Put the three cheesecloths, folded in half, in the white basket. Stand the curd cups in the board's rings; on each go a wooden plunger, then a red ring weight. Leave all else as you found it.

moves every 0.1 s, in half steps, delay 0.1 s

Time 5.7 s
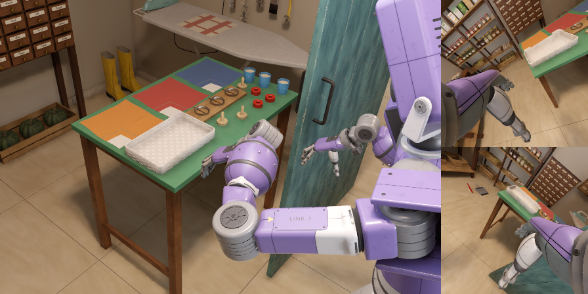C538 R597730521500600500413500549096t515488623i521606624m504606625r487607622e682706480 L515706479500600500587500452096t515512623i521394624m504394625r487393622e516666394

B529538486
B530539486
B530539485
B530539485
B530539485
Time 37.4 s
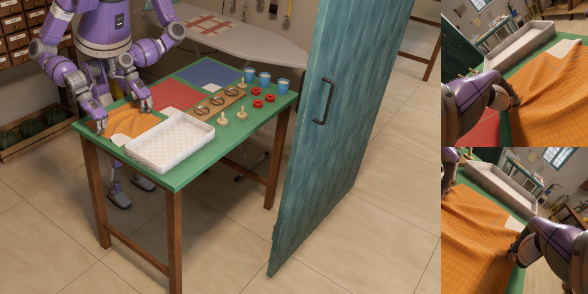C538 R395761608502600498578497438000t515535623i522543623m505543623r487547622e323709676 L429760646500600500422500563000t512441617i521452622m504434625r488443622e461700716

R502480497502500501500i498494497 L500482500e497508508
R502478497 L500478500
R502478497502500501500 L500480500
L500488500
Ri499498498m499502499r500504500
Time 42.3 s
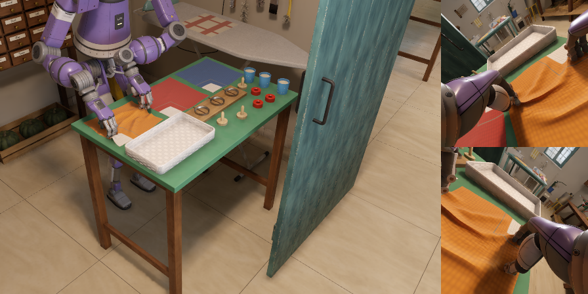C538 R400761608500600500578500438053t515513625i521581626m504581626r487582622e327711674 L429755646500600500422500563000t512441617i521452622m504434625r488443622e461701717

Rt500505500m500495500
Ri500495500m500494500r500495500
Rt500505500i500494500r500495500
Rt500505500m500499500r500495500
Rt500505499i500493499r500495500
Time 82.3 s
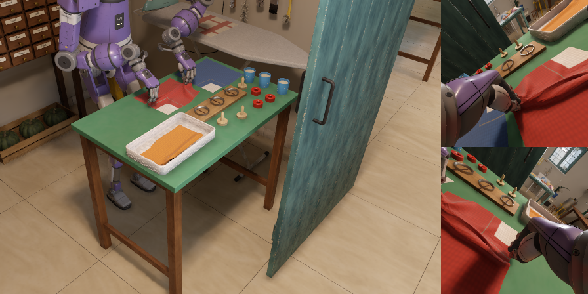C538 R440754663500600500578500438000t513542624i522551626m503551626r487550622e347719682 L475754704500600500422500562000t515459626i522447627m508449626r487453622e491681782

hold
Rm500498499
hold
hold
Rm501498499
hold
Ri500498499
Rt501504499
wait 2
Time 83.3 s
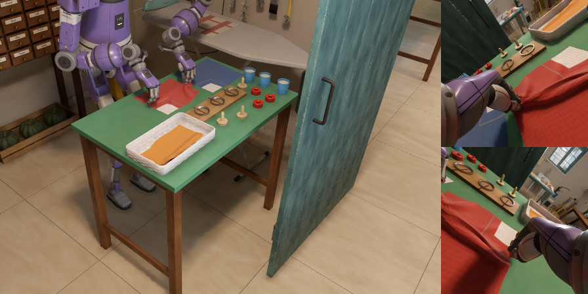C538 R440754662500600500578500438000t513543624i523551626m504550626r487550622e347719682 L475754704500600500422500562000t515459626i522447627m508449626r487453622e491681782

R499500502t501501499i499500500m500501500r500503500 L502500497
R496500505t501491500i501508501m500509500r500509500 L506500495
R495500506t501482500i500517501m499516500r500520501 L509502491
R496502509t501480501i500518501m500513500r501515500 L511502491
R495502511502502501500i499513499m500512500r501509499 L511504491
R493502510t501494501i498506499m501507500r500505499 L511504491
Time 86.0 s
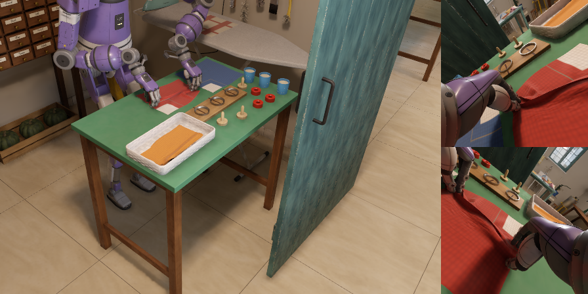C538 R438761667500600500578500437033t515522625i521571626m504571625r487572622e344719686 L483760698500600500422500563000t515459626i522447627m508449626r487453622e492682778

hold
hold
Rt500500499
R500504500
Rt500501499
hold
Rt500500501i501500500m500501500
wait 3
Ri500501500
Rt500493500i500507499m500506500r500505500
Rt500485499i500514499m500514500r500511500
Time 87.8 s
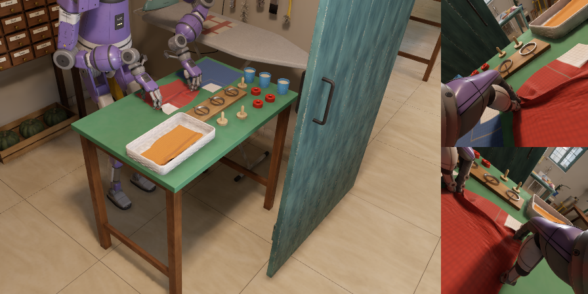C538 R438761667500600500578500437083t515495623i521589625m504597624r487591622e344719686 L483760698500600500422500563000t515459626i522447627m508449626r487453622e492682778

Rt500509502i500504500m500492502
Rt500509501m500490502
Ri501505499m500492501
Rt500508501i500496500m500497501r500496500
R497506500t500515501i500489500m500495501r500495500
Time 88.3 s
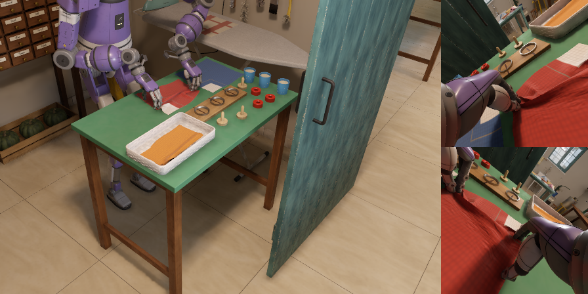C538 R439761666500600500578500437078t515501624i521592625m504596625r487592622e344719686 L483760698500600500422500563000t515459626i522447627m508449626r487453622e492682778

Rt500518500i500487500m500494500r500495500
Rt500513500i500493500m500494500
R500506500t500508500m500494500r500496500
R501504498i500498500m500494501r500494500
Rt500503500i500499500
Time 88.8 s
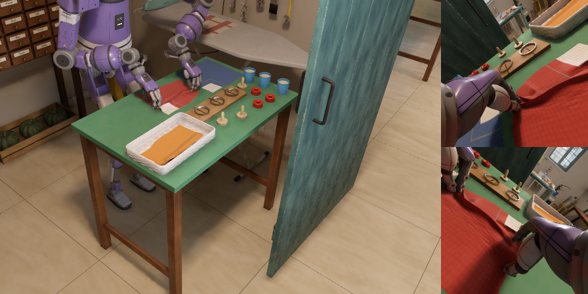C538 R438761667500600500578500437062t515510625i521581625m504593625r487585622e344719686 L483760698500600500422500563000t515459626i522447627m508449626r487453622e492682778

Rt500502500m500495500
Rr500498500
Rt500500499
Rm500497500r500498500
R500500500m500497500r500498500
R500496500m500496500r500498500
R499492502t500499500i500504500m500494500r500502500
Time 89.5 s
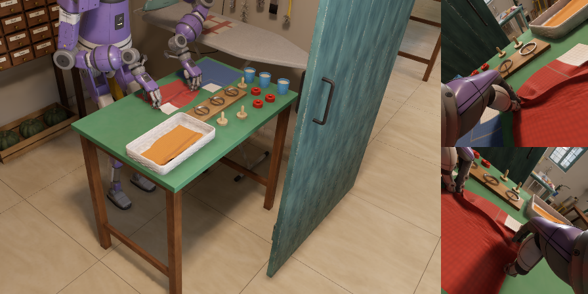C538 R438761666500600500578500437058t515511624i521580625m504589625r487579622e344719686 L483760698500600500422500563000t515459626i522447627m508449626r487453622e492682778

R499488502t500493500i500510500m500502500r500511500
R500486503t500491500i500511500m500505500r500513500
R502490501m500506500
hold
hold
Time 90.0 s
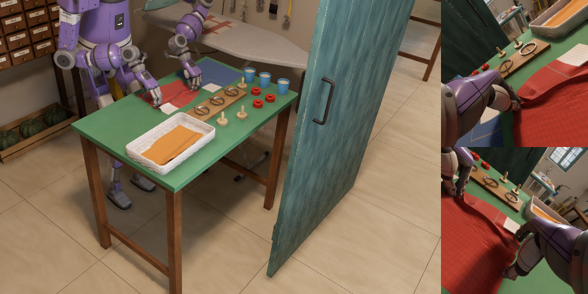C538 R438758667500600500578501437073t515503624i521591626m504591625r487592622e344719686 L483760698500600500422500563000t515459626i522447627m508449626r487453622e492682778

hold
R502500501t500507500i500496500m500496500r500497500 L498498503
R502500501498498499500t500512500i500491500m500490500r500491500 L496494505
R503500502t500514500i500488500m500488500r500488500e499500492 L492492507
R505500504500500497500t500513500i500488500m500488500r500488500e499500487 L490490507
R505500504500500497500t500511500i500488500m500488500r500488500e499500492 L490488510
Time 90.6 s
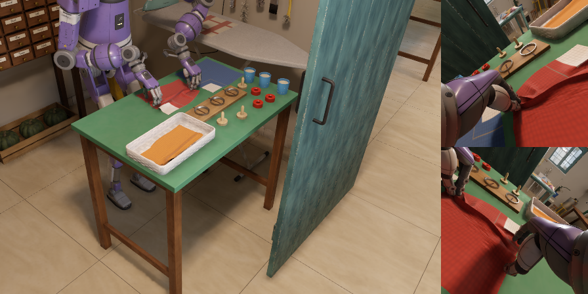C538 R439758667500600500578499438052t515514624i521581626m504581625r487582622e344719685 L482758699500600500422500563000t515459626i522447627m508449626r487453622e492681778

R505500504497500498500t500503500i500498500m500499500r500494500e500500497 L491488509
R505500504t501515497i500491498m500496499r500494500e502500494 L491488509499498502500
R505500504500500497500t500500501i500497500m500497500e501500488 L490488510
R505502504500500497500t500502500i500497500m500498500e500500493 L491488509
R505502504t501514496i500490498m500494499 L491488509
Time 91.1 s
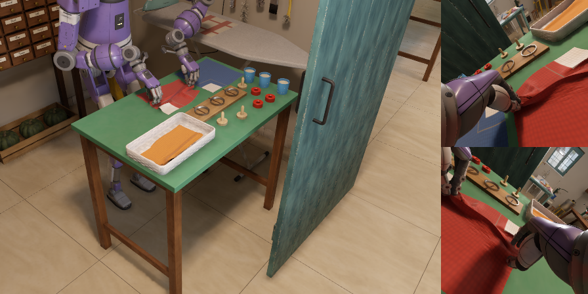C538 R440758668503600498578497438030t515526624i521570625m504572625r487571622e345719683 L479755702500600499422500562000t515459626i522447627m508449626r487453622e492680781

R505500504498500499500t500501500i500499500m500500501 L491488509
R502500504498500499500t500495501i500502501m500499501 L491490509
R502500504498500499500m500501501 L494492505502500501500
L498494503
hold
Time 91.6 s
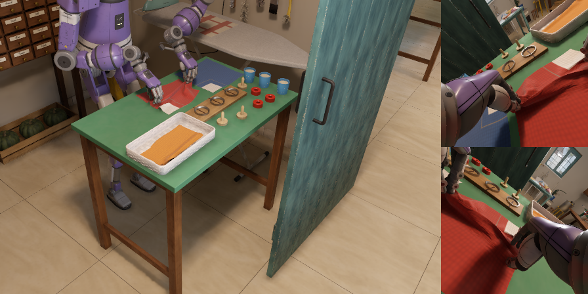C538 R441758669504600497578495438031t515524624i521570626m504571626r487571622e345719684 L477752704499600500422499562000t515459626i522447627m508449626r487453622e492679783

L499500502
hold
hold
hold
R501504498502500501500
R503508500503500502500
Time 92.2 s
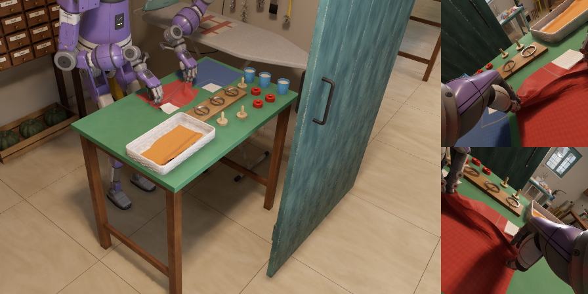C538 R442758669504600497578495438032t515523624i521570626m504571626r487571622e345719684 L477752704499600500422499562000t515459626i522447627m508449626r487453622e492679783

R504508498504500505500
R502508497504500505500
R501506498503500502500
hold
hold
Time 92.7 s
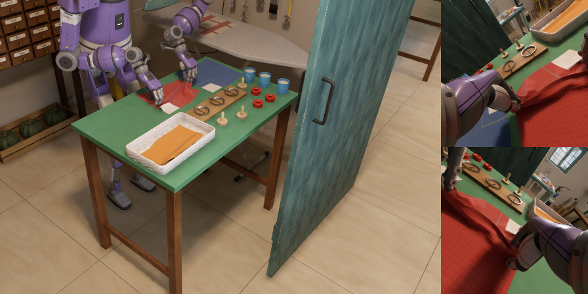C538 R442760669501600500578499438032t515523624i521570626m504571626r487571622e347719683 L477752704499600500422499562000t515459626i522447627m508449626r487453622e492679783

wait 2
R500502500
R500504500
R500504500
R500504500
hold
R500502500
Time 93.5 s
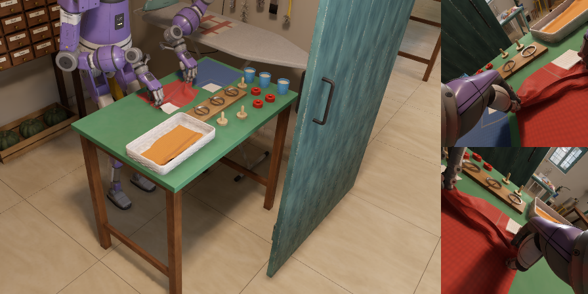C538 R442761669501600500578499438032t515523624i521570626m504571626r487571622e347719683 L477752704499600500422499562000t515459626i522447627m508449626r487453622e492679783

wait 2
Rt500495500i500506499m500505500r500505500
Rt500487500i500513499m500513499r500511500
Rt500479500i500519499m500520499r500514500
Rt500475499i500516500m500521499r500515500
R499504502t500478498i500509500m500510500r500511500
Rt500484498m500501501
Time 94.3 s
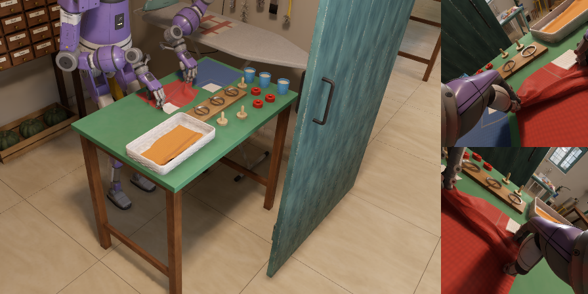C538 R442761668501600500578499438068t515506624i521588625m504590625r487585622e347720683 L477752704499600500422499562000t515459626i522447627m508449626r487453622e492679783

Rt500492498m500498501
Rt500507502i500496501r500496500
Rt500519502i500492500m500496500r500494500
Rt500510501i500501500m500498500r500501500
Rt500508501i500497500m500497500r500498500
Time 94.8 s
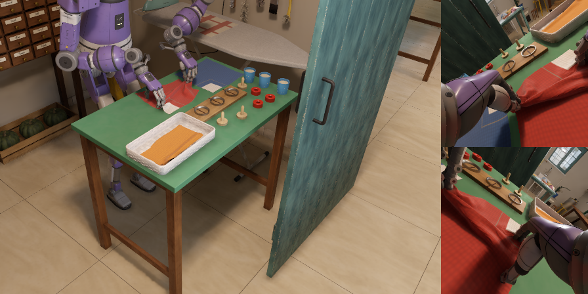C538 R442761669501600500578499438080t515495624i521589625m504592625r487589622e347719683 L477752704499600500422499562000t515459626i522447627m508449626r487453622e492679783

Rt501515501i500492500m500493500r500495500
Rt501513501
Rt500509500i500496500m500495500
Ri500499500m500497500r500496500
R502502497t500504500m500497500r500496500 L501500498
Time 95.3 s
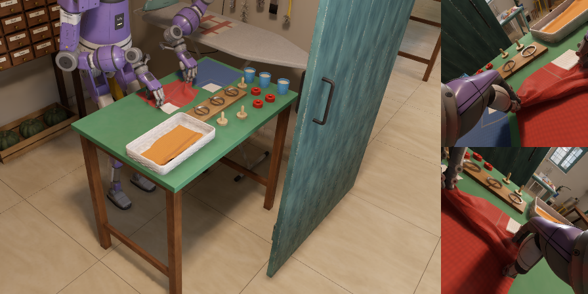C538 R442761669501600500578500438061t515506625i521579625m504587625r487583622e347719683 L477752704499600500422499562000t515459626i522447627m508449626r487453622e492679783

Rr500496500
Rm500497500r500497499
Rt500502500
Ri500501500
Rt500501500r500499500
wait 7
Rt500499500i500503501m500501501r500503501
R500504500t500492500i500511501m500509501r500512502
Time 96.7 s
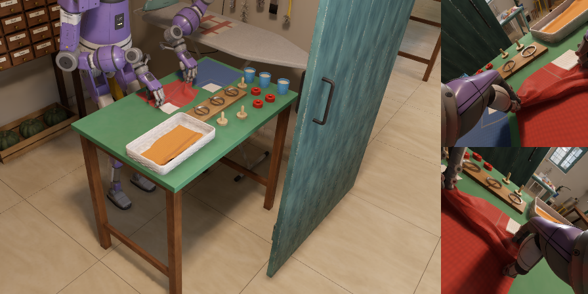C538 R442761669501600500578500438060t515507625i521580625m504584625r487576621e347720683 L477752704499600500422499562000t515459626i522447627m508449626r487453622e492679783

Rt500485499i500519500m500518500r500521501
Rt500484499i500522499m500520500r500523499
Ri500519497m500519499r500517498
Rt500495499i500508498m500516499
Ri500501500m501513499
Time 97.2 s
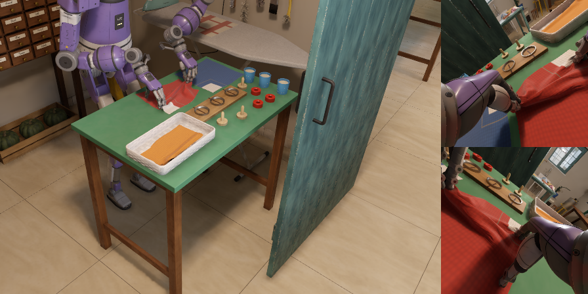C538 R442761669501600500578499438096t515490624i521604625m504602625r487604622e347719683 L477752704499600500422499562000t515459626i522447627m508449626r487453622e492679783

Rm501509499
hold
R500504497m500503499
hold
R501506498m500501499
Rm499500500
Rt500501500m499500500
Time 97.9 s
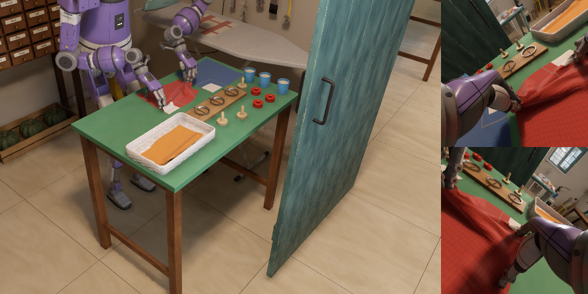C538 R442761669501600500578499438096t515488623i521604625m504609624r487605621e347719683 L477752704499600500422499562000t515459626i522447627m508449626r487453622e492679783

Rm500499501
Rm500498501
Rt501502501
R498506499500500503500m500497501
Rt501503501
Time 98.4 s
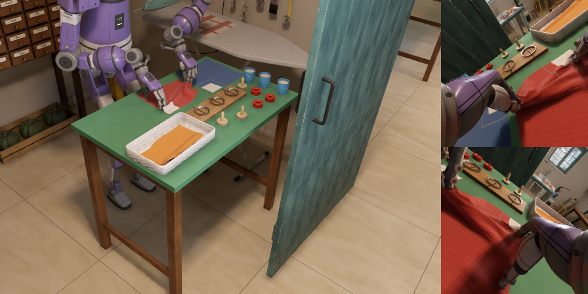C538 R442761669501600500578499438096t515488623i521604625m504608624r487605621e347719683 L477752704499600500422499562000t515459626i522447627m508449626r487453622e492679783

Rm499496501
R500498500500500500500m499495502
R498492499502500501500
R500486497503500502500m500496501
R502482497t499499500m500500499
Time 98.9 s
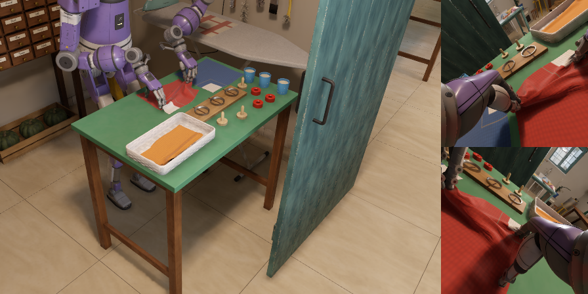C538 R442760669500600500578500438096t516490624i521604625m503604626r487605621e347720683 L477752704499600500422499562000t515459626i522447627m508449626r487453622e492679783

R503484500500500503500
Rm500502499
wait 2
Rt500506501i500495501m500497500r500496500
R501500498t500511501i500490501m500491500r500491500
R502498497t500514500i500487500m500487500r500487500
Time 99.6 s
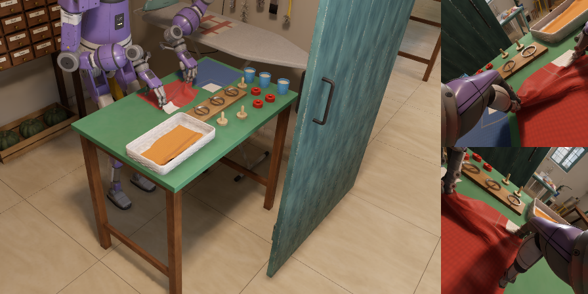C538 R442758668499600501578501438096t515489623i521604625m504605625r487605621e349720683 L477752704499600500422499562000t515459626i522447627m508449626r487453622e492679783

R502498497t500511500i500490500m500487500r500487500
R502498497t500511500i500490500m500488501r500487500
R502500497t500513500i500488500m500488500r500487500
R502500497500502497500t500513500i500489500m500488500r500488500
R502498497t500511500i500489500m500488500r500488500
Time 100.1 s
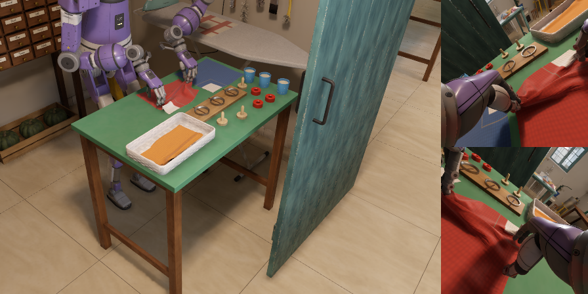C538 R443757668499600501578501438059t515510625i521584626m504585626r487584621e349720683 L477752704499600500422499562000t515459626i522447627m508449626r487453622e492679783

R501500498500500500500t500509500i500489500m500489500r500490500
R502500497t500503499i500496499m500499499r500495500
R502500497t501517496i500489497m500495498r500497500
R502500497t500501500i500498500m500497500
Rt500505499i500496500m500497500
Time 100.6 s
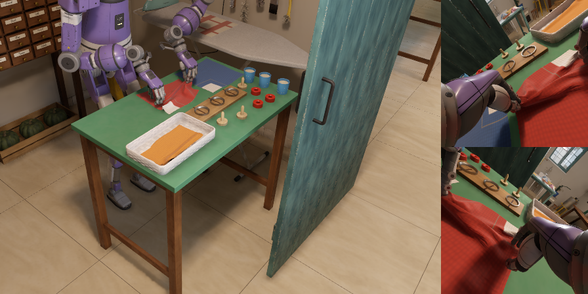C538 R443757667500600500578500437035t515522624i521571625m504573625r487571621e350720682 L477752704499600500422499562000t515459626i522447627m508449626r487453622e492679783

R501500498t501515496i500490498m501494499
R502500497t500497501i500502500m500500501
R502502497i500505501m500501501
hold
R501502498
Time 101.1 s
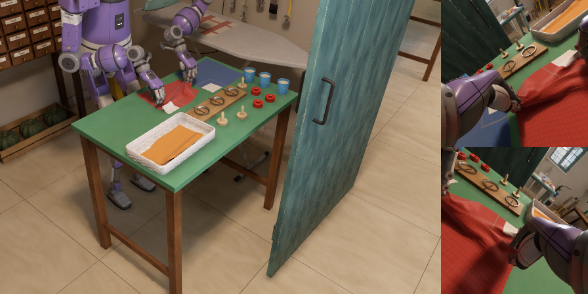C538 R444757666500600500578501437024t515529623i521567625m504569625r487570621e350720682 L477752704499600500422499562000t515459626i522447627m508449626r487453622e492679783

R502504497
hold
R500502497
R500502497
R501502498
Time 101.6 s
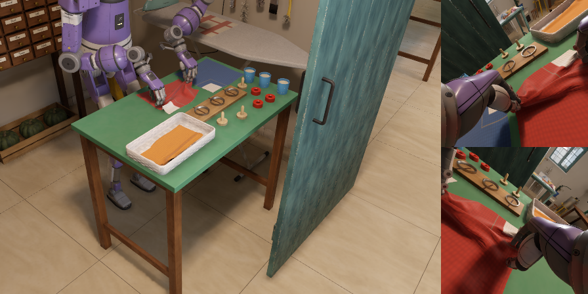C538 R444758665500600500578501437030t515524624i521569625m504570625r487570621e350720682 L477752704499600500422499562000t515459626i522447627m508449626r487453622e492679783

R501502498
hold
hold
hold
R500504500
R500512500
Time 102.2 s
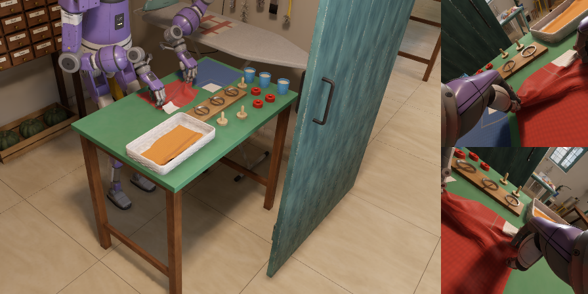C538 R444758665500600500578500437030t515524624i521569625m504570625r487570621e350720681 L477752704499600500422499562000t515459626i522447627m508449626r487453622e492679783

R500514500
R500510500
R500506500
R500504500
R500506500
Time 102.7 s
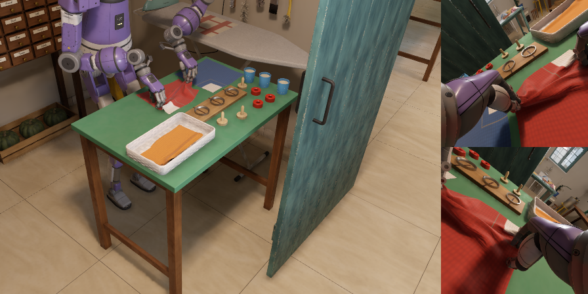C538 R445761665500600500578500437030t515524624i521569625m504569625r487570621e350720682 L477752704499600500422499562000t515459626i522447627m508449626r487453622e492679783

hold
R499504502500500500500
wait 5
Rt500505500i500496500m500495500r500495500
R500502500
Ri500495500r500495500
Rt500506500i500495500m500495500r500495500
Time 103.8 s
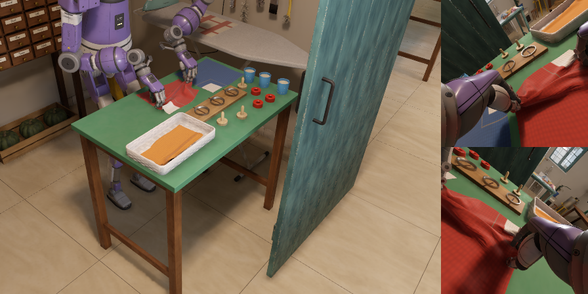C538 R444761665500600500578500437026t515525625i521566625m504566625r487566621e350720682 L477752704499600500422499562000t515459626i522447627m508449626r487453622e492679783

Rt500506500i500496500m500495500r500495500
Rt500502499i500495500m500495500r500495500
Ri500495500m500495500r500495500
R501502498i500495500m500495500r500495500
Ri500495500m500495500r500495500
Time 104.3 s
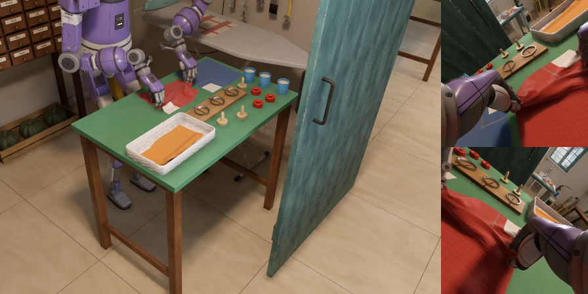C538 R444761665500600500578500437019t515526625i521560625m504560625r487559621e350720682 L477752704499600500422499562000t515459626i522447627m508449626r487453622e492679783

Ri500495500m500495500r500495500
R499504502i500495500m500494500r500495500
Ri500494500m500494500r500495500
Ri500494499m500494499r500495500
Ri500494498m500500499r500496500
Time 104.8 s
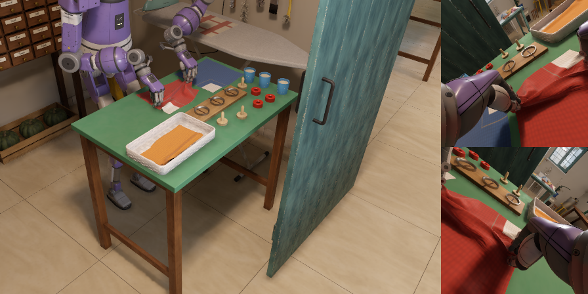C538 R445761665500600500578500437009t515528624i521551626m504552626r487551622e350720682 L477752704499600500422499562000t515459626i522447627m508449626r487453622e492679783

R497502500t502516497i499492497m501496498
Rt503531489i498486493m501492496
R500502500t505539481i498481489m501488494
Rt505536481i497479488m501490495
Rm501490495
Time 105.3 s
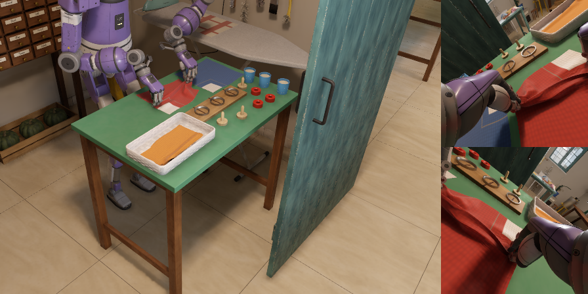C538 R444761665500600500578500437000t515537623i522547624m505547623r487547622e350720682 L477752704499600500422499562000t515459626i522447627m508449626r487453622e492679783

R500502500t506534482i497478488m501490495
R500504500t506535481i496477487m503490495
Rm502489495
hold
Rt506536481i496477487
R500502500
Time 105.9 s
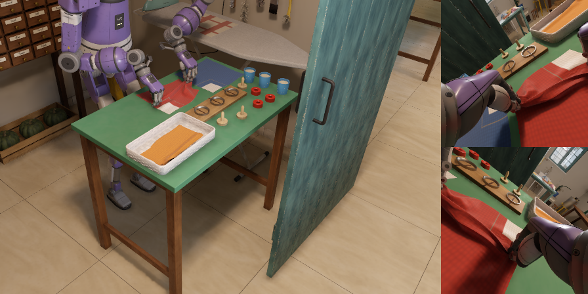C538 R444761665500600500578500437000t515538622i522547624m504545624r487547622e350720682 L477752704499600500422499562000t515459626i522447627m508449626r487453622e492679783

hold
Rt506537480m501489493
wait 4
R500498500e500500493
R501496498e501500486
R501490498e502500487
R500484500
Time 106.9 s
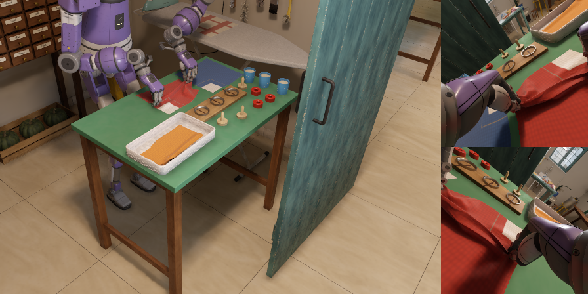C538 R444760665500600500578500437000t515539623i522547625m504546625r487547622e350720680 L477752704499600500422499562000t515459626i522447627m508449626r487453622e492679783

R502482501
R502482501
R500482500
R500484500
R501484498e503500490
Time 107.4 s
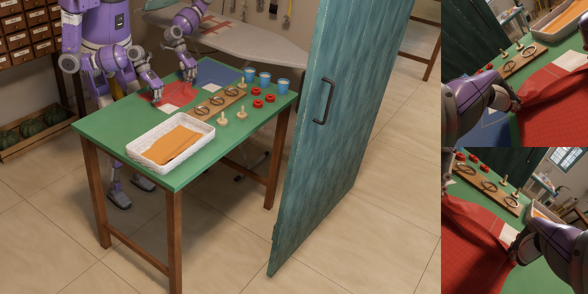C538 R445756665500600500578500437000t515539623i522547625m504546625r487547622e351720680 L477752704499600500422499562000t515459626i522447627m508449626r487453622e492679783

R500486500e503498482
R500490500e502498487
R500492500
hold
hold
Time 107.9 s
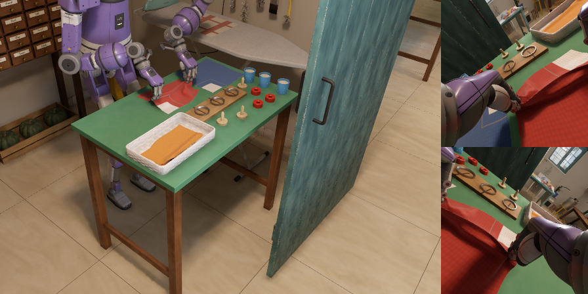C538 R445753665500600500578500437000t515539623i522547625m504546625r487547622e351720677 L477752704499600500422499562000t515459626i522447627m508449626r487453622e492679783

hold
R500498500 L500498500
R500492500 L500492500
R501482498 L500482500
R501474498 L501474498
R502468497 L503470500501500498500
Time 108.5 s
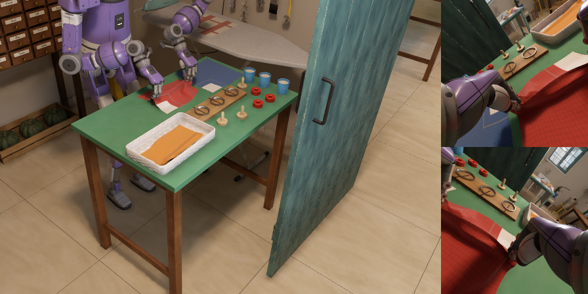C538 R445750665500600500578500437000t515539623i522547625m504546625r487547622e352720677 L477750704499600500422499562000t515459626i522447627m508449626r487453622e492678783

R502466494 L504468498
R502468494 L505468496
R503468492 L504468495
R505470494 L504472495
R505472494 L506472495
